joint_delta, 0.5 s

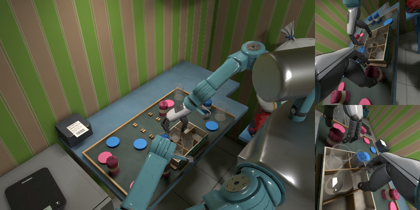R joints 104 26 -103 114 58 -55 54, 477 -2 92, 4 -4 -100, 71 71 0, 45, tips 16 16 124, 21 76 125, 4 76 125. L joints 60 58 -56 139 59 -71 28, 400 149 91, 0 0 -100, -71 71 0, 52, tips 15 -13 124, 21 -81 125, 4 -81 125. Torso joints 258. Base. Camera 35 558 824, 53 -55 -64, -73 -68 -2

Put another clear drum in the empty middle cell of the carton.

R501500501501502499499503t500498500i500502500m500501500 L496500498499495503499486t500493500i500508500m500508500 B500500500
